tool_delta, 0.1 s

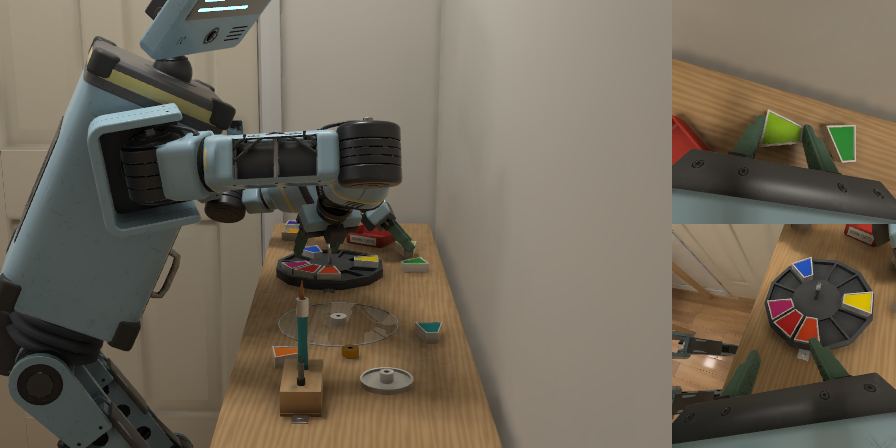R -39 523 1781, -26 77 58, 91 -1 42, 68. L 159 585 2035, 66 75 4, 5 1 -100, 51. Base. Camera 621, 0 26 97, 100 0 0

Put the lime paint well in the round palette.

R500500500 L501512468485500517488 B500500500
